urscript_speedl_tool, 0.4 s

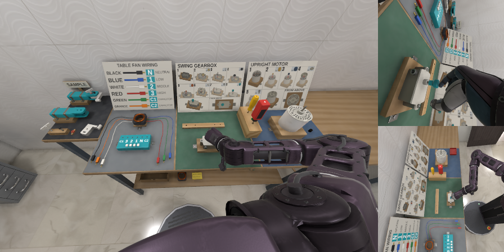R 120 513 330, 34 74 58, -83 -4 55, 19, tips 13 17 105, 13 61 106, 6 36 62, -9 34 55, -18 33 49. Base. Head -17 52. Camera 1450, 0 79 61, 100 0 0

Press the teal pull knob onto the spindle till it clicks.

speedl(in_tool([0.009, -0.001, 0.007, 0.00, 0.00, 0.00]), a=5)
rq_move(192)
set_thumb([0.000, 0.000, 0.000])
set_index([0.000, 0.000, 0.000])
set_middle([0.000, 0.000, 0.000])
set_ring([0.000, 0.000, 0.000])
set_little([0.000, 0.000, 0.000])
set_base([0.000, 0.000, 0.000])
set_head([0.00, 0.00])
